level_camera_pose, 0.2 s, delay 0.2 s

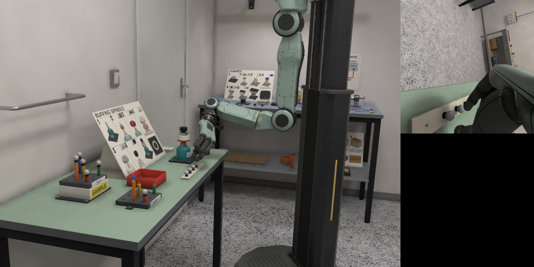R -9 464 1717, -54 82 -19, 33 0 -94, 17, tips 19 31 149, 21 81 150, 8 52 90, -13 48 80. Base. Camera 523, 0 21 98, 100 -2 0
R498616679446582481533500406017t500500500i500500500m500500500r500500500 B500500500

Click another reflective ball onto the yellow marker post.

R498620679446582481533500406016t500501500
